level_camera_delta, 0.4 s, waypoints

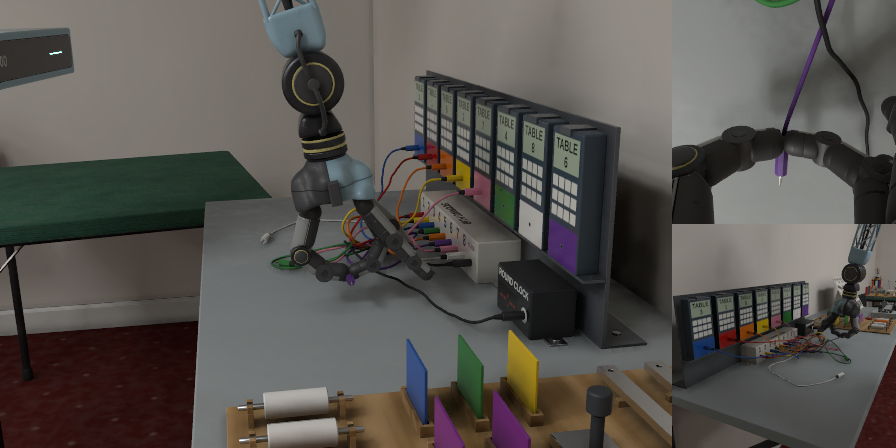R 11 371 1054, 16 99 1, 98 -16 7, 0, tips 0 -12 158, 30 95 176, 0 9 160, -30 103 174. Base. Camera 411, -1 27 96, 100 3 0

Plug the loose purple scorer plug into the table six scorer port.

R533484413501456496501t500517487i500500500m500472478r500506496 B500500500
